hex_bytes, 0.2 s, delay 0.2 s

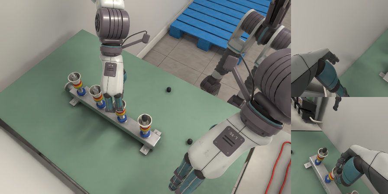R -102 609 390, -2 100 0, -15 0 -99, 25, tips 21 35 153, 34 80 155, 9 81 155. L 112 473 132, 0 100 0, 77 0 64, 119, tips 21 13 152, 30 -130 154, 6 -130 154. Base. Camera 794, -1 83 55, 100 2 0

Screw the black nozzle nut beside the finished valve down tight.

7FB80D7FB7F88027DFC9C800800800800800800800800800800800800800800800000800800800800800800800800800800800800
